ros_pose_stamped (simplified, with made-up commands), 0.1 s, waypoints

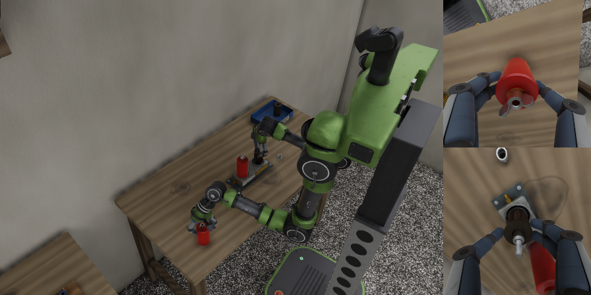R 502 -156 946, 0 0 -100, -82 58 0, 43, tips 0 -30 146, 12 30 147, -12 30 147. L 467 358 907, 0 0 -100, 50 87 0, 49, tips 0 34 145, 12 -33 146, -12 -32 146. Base. Camera -148 1029 2304, 42 -57 -70, -81 -58 -2
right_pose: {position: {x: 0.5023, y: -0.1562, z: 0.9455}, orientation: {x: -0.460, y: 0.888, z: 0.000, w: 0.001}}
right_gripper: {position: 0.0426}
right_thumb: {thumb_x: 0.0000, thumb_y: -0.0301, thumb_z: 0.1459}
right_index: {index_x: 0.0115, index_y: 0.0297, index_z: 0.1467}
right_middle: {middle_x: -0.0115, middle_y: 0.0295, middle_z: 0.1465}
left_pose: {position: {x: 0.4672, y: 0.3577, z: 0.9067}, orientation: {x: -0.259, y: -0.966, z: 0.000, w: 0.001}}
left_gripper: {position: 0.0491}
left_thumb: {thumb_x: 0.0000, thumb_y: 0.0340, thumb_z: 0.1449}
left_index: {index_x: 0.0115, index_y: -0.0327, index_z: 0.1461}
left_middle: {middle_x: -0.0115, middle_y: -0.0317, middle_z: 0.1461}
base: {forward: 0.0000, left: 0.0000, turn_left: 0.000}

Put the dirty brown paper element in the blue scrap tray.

right_pose: {position: {x: 0.5019, y: -0.1566, z: 0.9349}, orientation: {x: -0.457, y: 0.890, z: 0.001, w: -0.001}}
right_gripper: {position: 0.0243}
right_thumb: {thumb_x: 0.0000, thumb_y: -0.0191, thumb_z: 0.1429}
right_index: {index_x: 0.0115, index_y: 0.0224, index_z: 0.1448}
right_middle: {middle_x: -0.0115, middle_y: 0.0214, middle_z: 0.1447}
left_pose: {position: {x: 0.4671, y: 0.3582, z: 0.9071}, orientation: {x: -0.264, y: -0.964, z: 0.000, w: 0.001}}
left_gripper: {position: 0.0343}
left_thumb: {thumb_x: 0.0000, thumb_y: 0.0141, thumb_z: 0.1405}
left_index: {index_x: 0.0115, index_y: -0.0157, index_z: 0.1421}
left_middle: {middle_x: -0.0115, middle_y: -0.0126, middle_z: 0.1412}
base: {forward: -0.0001, left: 0.0003, turn_left: 0.000}
